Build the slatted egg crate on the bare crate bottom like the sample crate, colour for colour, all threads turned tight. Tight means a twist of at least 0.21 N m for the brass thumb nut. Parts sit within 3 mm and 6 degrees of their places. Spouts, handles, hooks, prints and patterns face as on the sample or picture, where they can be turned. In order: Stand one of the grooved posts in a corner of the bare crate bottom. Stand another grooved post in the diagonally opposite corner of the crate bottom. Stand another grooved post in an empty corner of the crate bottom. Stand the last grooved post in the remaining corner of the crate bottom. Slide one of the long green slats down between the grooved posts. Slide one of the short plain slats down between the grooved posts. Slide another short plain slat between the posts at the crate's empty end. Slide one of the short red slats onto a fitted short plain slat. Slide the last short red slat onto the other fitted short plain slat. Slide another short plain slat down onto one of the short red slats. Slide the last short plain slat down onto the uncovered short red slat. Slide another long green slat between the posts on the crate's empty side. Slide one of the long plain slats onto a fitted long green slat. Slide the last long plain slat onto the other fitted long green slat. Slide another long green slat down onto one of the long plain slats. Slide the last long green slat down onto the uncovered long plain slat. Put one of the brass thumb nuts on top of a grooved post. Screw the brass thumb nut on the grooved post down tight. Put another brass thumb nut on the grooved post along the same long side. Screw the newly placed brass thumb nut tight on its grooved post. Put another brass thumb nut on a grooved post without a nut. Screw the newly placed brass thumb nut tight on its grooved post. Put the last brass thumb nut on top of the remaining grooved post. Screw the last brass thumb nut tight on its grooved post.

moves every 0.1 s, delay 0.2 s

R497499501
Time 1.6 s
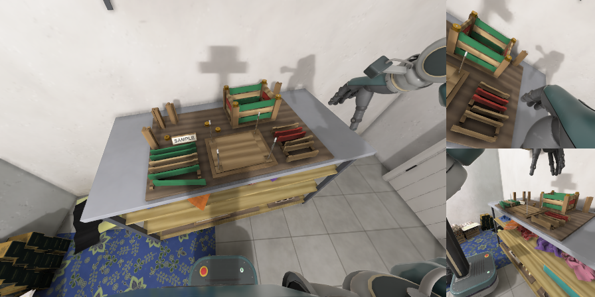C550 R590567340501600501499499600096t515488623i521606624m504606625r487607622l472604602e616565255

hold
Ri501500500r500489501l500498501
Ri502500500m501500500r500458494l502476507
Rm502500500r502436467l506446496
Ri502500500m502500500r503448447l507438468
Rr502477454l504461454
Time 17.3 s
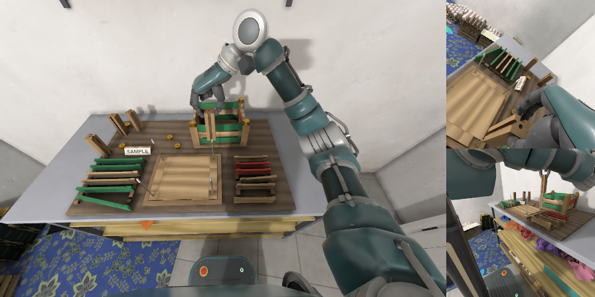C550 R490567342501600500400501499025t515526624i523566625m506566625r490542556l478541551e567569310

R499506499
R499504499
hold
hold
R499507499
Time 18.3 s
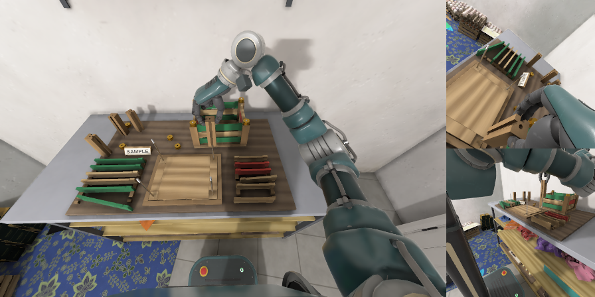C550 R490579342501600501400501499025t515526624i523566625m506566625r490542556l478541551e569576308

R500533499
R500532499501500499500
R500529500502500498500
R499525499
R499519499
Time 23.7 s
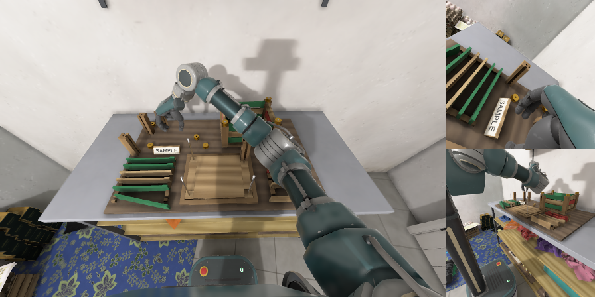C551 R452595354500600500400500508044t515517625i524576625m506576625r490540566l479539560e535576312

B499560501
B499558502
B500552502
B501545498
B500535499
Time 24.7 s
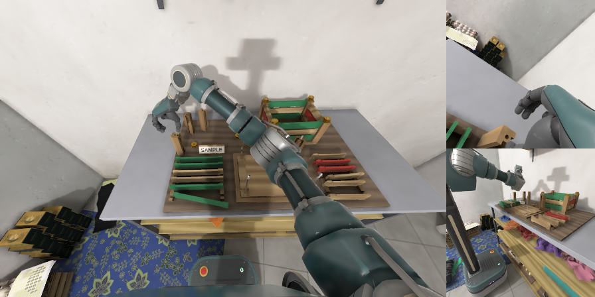C550 R448595354501600500400501508044t515517625i524576625m506576625r490540566l479539560e531576312

hold
hold
hold
hold
hold
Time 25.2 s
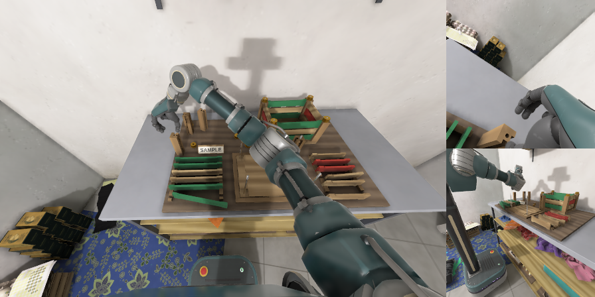C551 R447595354501600500400501508044t515517625i524576625m506576625r490540566l479539560e530576312

R502507499
R504514499500501500500
R505519500
R503521500500501500500
R501519500
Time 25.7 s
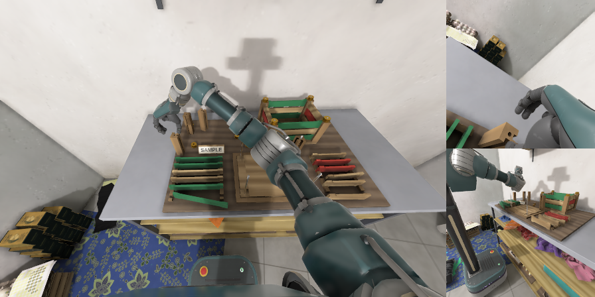C551 R449599354501600501400501509044t515517625i524576625m506576625r490540566l479539560e532579311

R499515500
R499508500
hold
hold
hold
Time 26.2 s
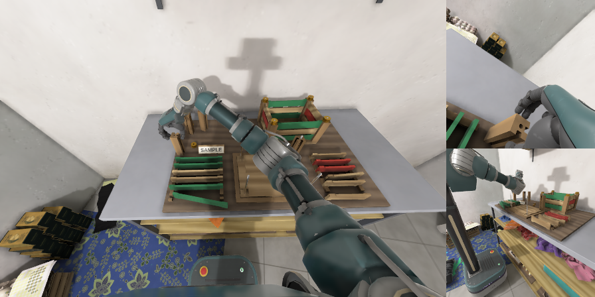C551 R450606354501600501400501509044t515517625i524576625m506576625r490540566l479539560e533582310

hold
hold
R499502500
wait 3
R498501499t500505500i500496500m500495500
hold
R498500499t500505500i500496500m500495500
Rt500505500i500496500m500495500
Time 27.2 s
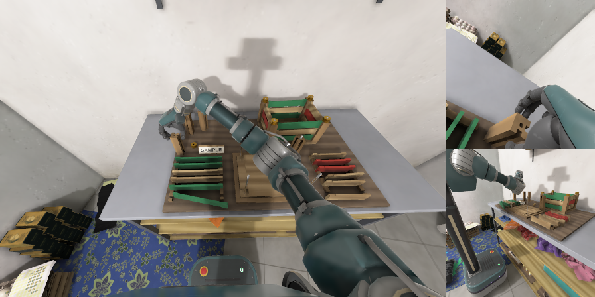C551 R450606354501600501400501509040t515519625i524574625m506574625r490540566l479539560e533583309

Rt500504500i500496500m500495500
Rt500504500i500496500m500495500
Rt500505500i500496500m500495500
Rt499500500m500499500
Ri500496501
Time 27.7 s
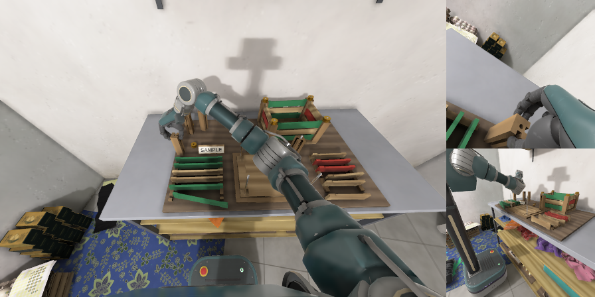C551 R450606354501600501400501509027t516525625i523568625m506567625r490540566l479539560e533582309

Rt500505499i500501500m500498499
R499500500t501511497i500499499m500495498r500500498l500500499
R499498500t502517496i499496498m500493498r500500497l501500497
R499493499i499493498m500492497
R498486499m499491497r500500497
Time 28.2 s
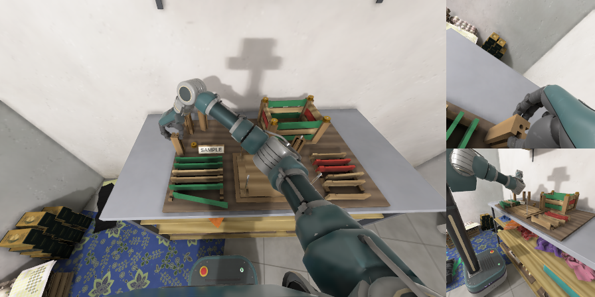C551 R450606354501600500400501509025t515527624i524567625m506566625r490541565l479539559e533582310

R499474498r500500497l501500498
R502464497500499500500l500500498
R509457491r500500497l500500498
R517455486500498500500m500492497l500500498
R525459480
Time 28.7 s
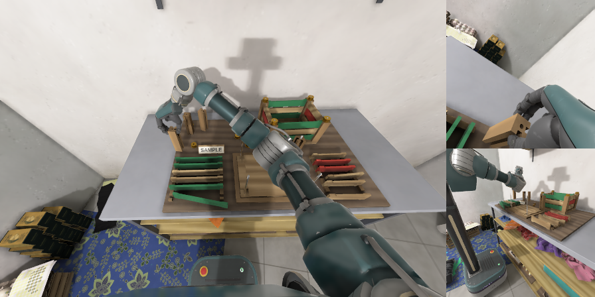C551 R451593353500600501400500509023t516528624i523566625m506566625r490540561l479539555e533575312

R531465476499498499500t500514496r500501497l500501498e541493500
R535471472499497499500e551487499
R537476470e555490495
R539480469499498500500r499501499l500501499
R540484468499497500500
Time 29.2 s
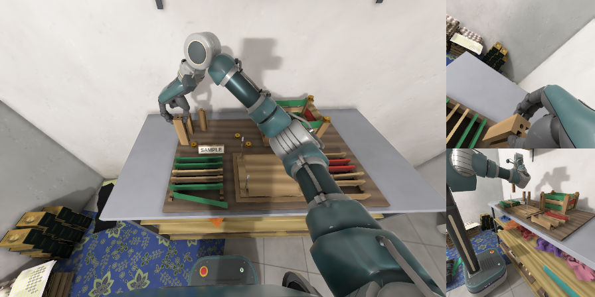C551 R467573341501600501400501505023t516528624i523566625m506566625r490541557l479540552e550568313

R541488468
R542490467499498499500r500501499l500501499
R542493466499497499500
R542495466
R542498467499498500500
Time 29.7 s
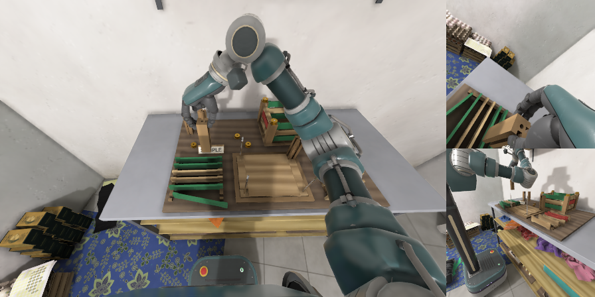C550 R490565325500600501400500501023t516528624i523566625m506566625r490542556l478542551e569569307

R541500467499497499500
R537502470
R532504473
R524507480499499500500
R515508487
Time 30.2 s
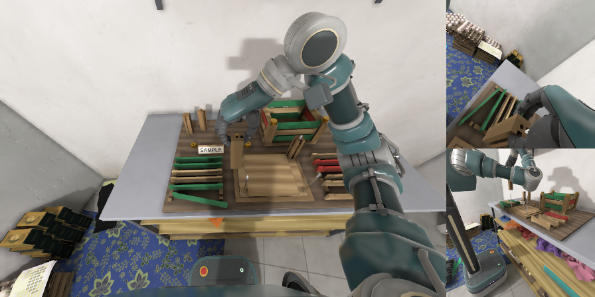C550 R512564308500600500400500498023t516528624i523566625m506566625r490542556l478542551e587572295

R506506494
hold
hold
hold
R497502501501498500500
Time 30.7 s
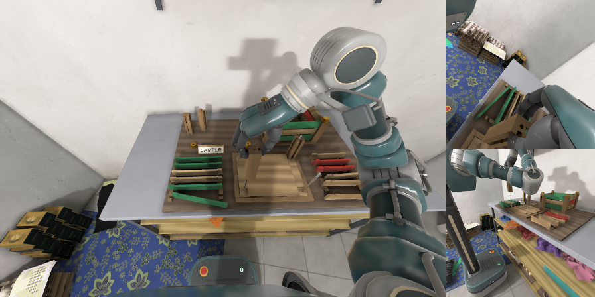C550 R518567303500600500400500497023t516528624i523566625m506566625r490542556l478542551e592574291

R496504501502498501500
R496505501
R498505500
R498506499
R498506499
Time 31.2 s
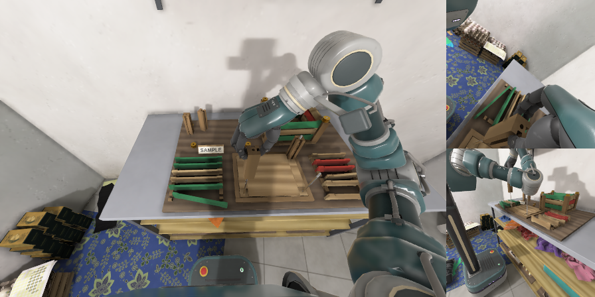C550 R518568304499600502400500495023t516528624i523566625m506566625r490542556l478542551e592575290

R498504500
hold
hold
hold
R497508499500499500500
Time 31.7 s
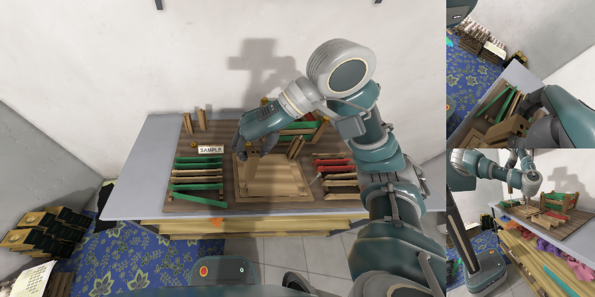C550 R518570304499600502400500495023t516528624i523566625m506566625r490542556l478542551e593576289

R497516499
R497524499
R498529500
R498532500t499513496r500501500
R498533499
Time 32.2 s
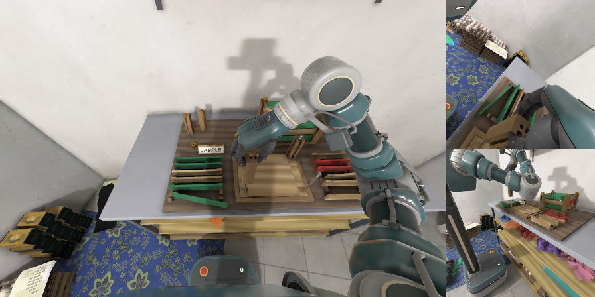C550 R518579304499600502400499494023t516528624i523566625m506566625r490542556l478542551e594582284

R497534499
R497534499499500501500
R498530499
R498526499499500501500
R497520499
